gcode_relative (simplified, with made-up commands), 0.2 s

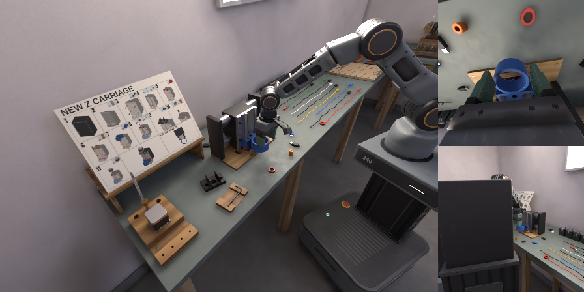R 474 -307 109, 1 -2 -100, 94 35 0, 66. Base. Camera 921 276 637, -29 -74 -61, -90 42 -8

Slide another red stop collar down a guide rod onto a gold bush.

G91 G1 X3.9 Y37.2 Z-4.8 A-1.7 B-1.1 C1.8 S38.9
